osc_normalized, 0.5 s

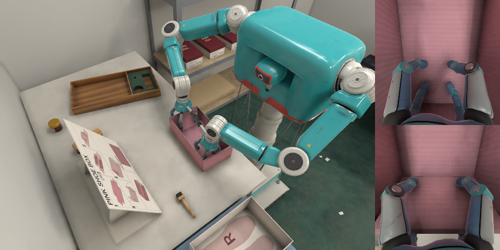R 369 -228 35, 1 9 -100, 66 -75 -6, 95, tips 0 -54 123, 54 0 123, 0 54 123, -54 0 123. L 389 -29 20, -1 -23 -97, -75 -65 16, 55, tips 0 34 123, 34 0 123, 0 -34 123, -34 0 123. Base. Camera 829 448 927, -38 -54 -75, -81 58 0

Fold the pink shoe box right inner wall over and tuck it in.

[0.002, -0.004, -0.018, -0.110, 0.005, 0.000, -0.47, 0.000, 0.014, 0.000, -0.011, 0.000, 0.000, 0.000, -0.017, 0.000, 0.020, 0.000, 0.000, 0.000, 0.000, 0.000, 0.000, 0.000, 0.000, 0.02, 0.000, 0.000, 0.000, 0.000, 0.000, 0.000, 0.000, 0.000, 0.000, 0.000, 0.000, 0.000, 0.000, 0.000, 0.000]
